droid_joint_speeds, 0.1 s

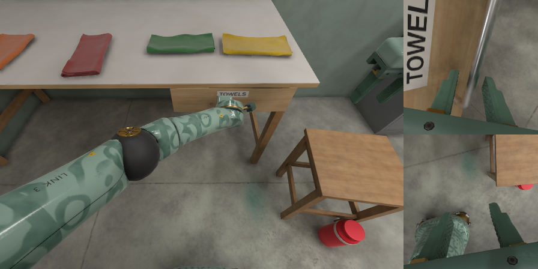R joints 150 64 -133 109 -105 96 -172, 499 -365 951, 9 0 -100, 0 -100 0, 49. L joints 75 -17 -90 32 35 -60 4, 697 -75 694, 72 1 -69, -69 -1 -72, 33. Torso joints 204. Base. Head 0 54. Camera 201 0 1226, 58 0 -81, 0 -100 0

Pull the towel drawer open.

[0.00, 0.00, 0.00, 0.00, 0.00, 0.00, 0.00, 0.55, 0.01, -0.05, 0.01, -0.09, 0.02, 0.05, -0.05, 1.00, 0.000, 0.000, 0.000, 0.00, 0.00, 0.00]
